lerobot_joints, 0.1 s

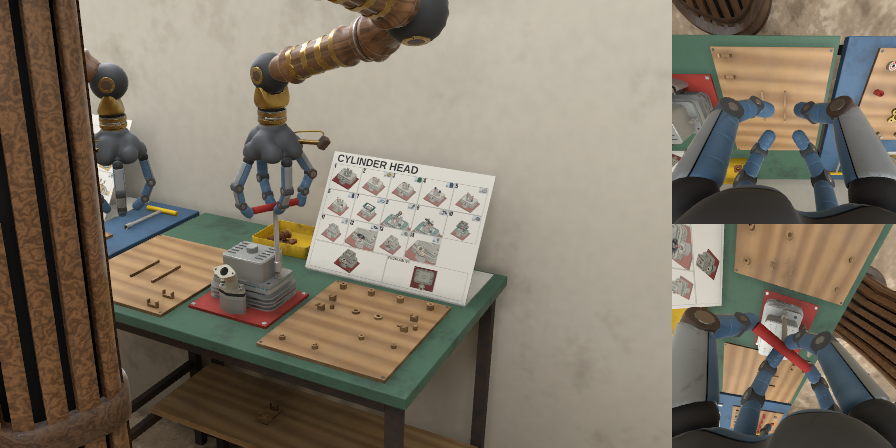R joints -1 73 -110 89 72 -70 -74, 504 196 231, 0 0 -100, -99 16 0, 103, tips 0 -61 178, 15 0 178, 0 62 178, -13 0 178. L joints 103 83 -137 122 54 -56 9, 309 525 189, 0 0 -100, -91 42 0, 46, tips 0 33 179, 33 0 179, 0 -33 179, -33 0 179. Torso joints 662. Base. Camera -441 -1088 807, 61 70 -36, 75 -66 0
{"right_j1.pos": -1.0, "right_j2.pos": 73.1, "right_j3.pos": -110.5, "right_j4.pos": 89.3, "right_j5.pos": 71.8, "right_j6.pos": -70.1, "right_j7.pos": -74.4, "right_grip.pos": 53, "right_thumb_x.pos": 0.0, "right_thumb_y.pos": -60.9, "right_thumb_z.pos": 177.8, "right_index_x.pos": 14.5, "right_index_y.pos": -0.3, "right_index_z.pos": 177.8, "right_middle_x.pos": 0.1, "right_middle_y.pos": 61.6, "right_middle_z.pos": 177.9, "right_ring_x.pos": -13.1, "right_ring_y.pos": 0.0, "right_ring_z.pos": 178.0, "left_j1.pos": 102.6, "left_j2.pos": 82.6, "left_j3.pos": -137.3, "left_j4.pos": 121.6, "left_j5.pos": 53.8, "left_j6.pos": -56.4, "left_j7.pos": 8.9, "left_grip.pos": 24, "left_thumb_x.pos": 0.0, "left_thumb_y.pos": 32.9, "left_thumb_z.pos": 178.8, "left_index_x.pos": 32.7, "left_index_y.pos": 0.2, "left_index_z.pos": 178.9, "left_middle_x.pos": 0.1, "left_middle_y.pos": -32.7, "left_middle_z.pos": 178.6, "left_ring_x.pos": -32.7, "left_ring_y.pos": -0.1, "left_ring_z.pos": 179.0, "t1.pos": 662.2, "forward.pos": 0.0, "left.pos": 0.0, "turn_left.pos": 0.0}

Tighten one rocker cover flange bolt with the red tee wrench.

{"right_j1.pos": -1.5, "right_j2.pos": 74.6, "right_j3.pos": -111.9, "right_j4.pos": 89.4, "right_j5.pos": 73.3, "right_j6.pos": -68.6, "right_j7.pos": -97.4, "right_grip.pos": 45, "right_thumb_x.pos": -1.0, "right_thumb_y.pos": -32.0, "right_thumb_z.pos": 168.9, "right_index_x.pos": -18.7, "right_index_y.pos": -0.4, "right_index_z.pos": 152.8, "right_middle_x.pos": 0.9, "right_middle_y.pos": 19.5, "right_middle_z.pos": 164.0, "right_ring_x.pos": 21.8, "right_ring_y.pos": -0.1, "right_ring_z.pos": 151.9, "left_j1.pos": 102.6, "left_j2.pos": 82.6, "left_j3.pos": -137.4, "left_j4.pos": 121.5, "left_j5.pos": 53.7, "left_j6.pos": -56.4, "left_j7.pos": 8.9, "left_grip.pos": 24, "left_thumb_x.pos": 0.0, "left_thumb_y.pos": 32.9, "left_thumb_z.pos": 178.8, "left_index_x.pos": 33.2, "left_index_y.pos": 0.1, "left_index_z.pos": 178.9, "left_middle_x.pos": 0.1, "left_middle_y.pos": -33.0, "left_middle_z.pos": 178.7, "left_ring_x.pos": -33.1, "left_ring_y.pos": -0.2, "left_ring_z.pos": 179.1, "t1.pos": 662.6, "forward.pos": -0.1, "left.pos": -0.1, "turn_left.pos": 0.0}
